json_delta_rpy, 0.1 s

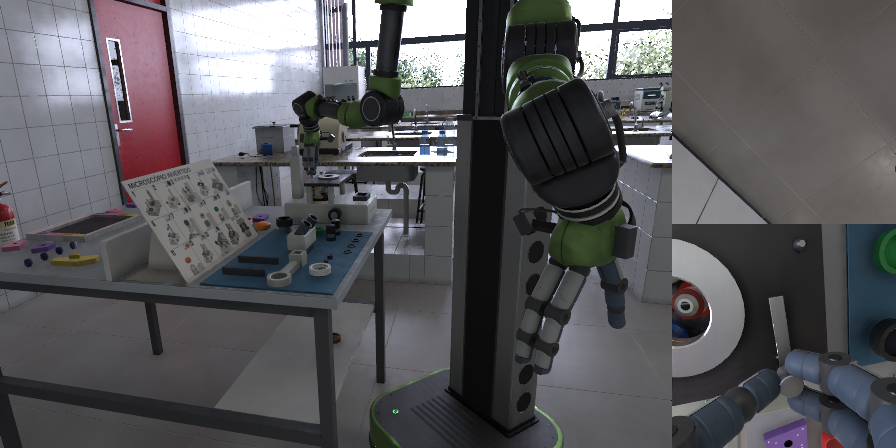R 157 -621 184, 14 13 -98, 71 68 19, 2, tips 0 -10 145, 12 10 146, -12 9 146. L 443 593 176, 0 0 -100, -100 0 0, 126, tips 0 75 145, 12 -74 147, -12 -74 147. Base. Camera 889 856 438, -47 -84 -27, -87 50 -4

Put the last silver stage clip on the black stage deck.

{"right": {"position": {"x": 0.1, "y": -0.2, "z": -2.3}, "rotation": {"roll": -0.3, "pitch": -0.1, "yaw": -0.6}, "grip": 0.00}}
